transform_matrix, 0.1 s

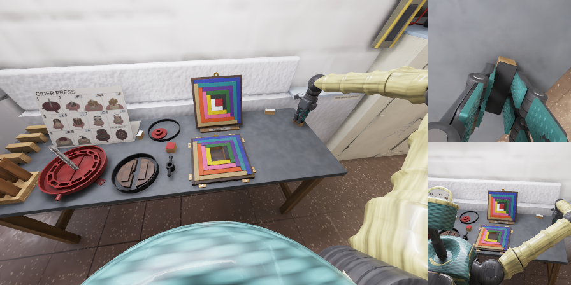R 813 -642 749, 0 1 -100, 35 -94 -1, 21. Base. Camera 129 -12 1346, 68 -9 -73, -13 -99 0
matrix: 0.935 0.354 -0.002 0.813 0.354 -0.935 0.008 -0.642 0.001 -0.008 -1.000 0.749; gripper: 0.021
base: 0.000 0.000 0.000

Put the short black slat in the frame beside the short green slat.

matrix: 0.935 0.354 0.005 0.812 0.354 -0.935 -0.001 -0.641 0.004 0.003 -1.000 0.751; gripper: 0.013
